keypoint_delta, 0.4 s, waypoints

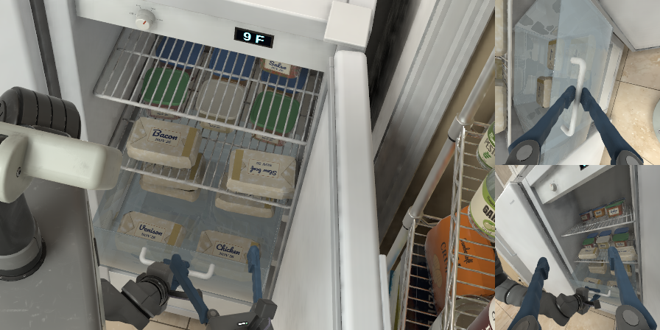R 40 1074 577, -29 9 95, 94 19 27, 124. L -24 1450 749, 32 68 67, -15 73 -67, 9. Camera 1596, 7 81 59, 100 -9 0

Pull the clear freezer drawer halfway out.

R500500500 L499500491496516485503484515
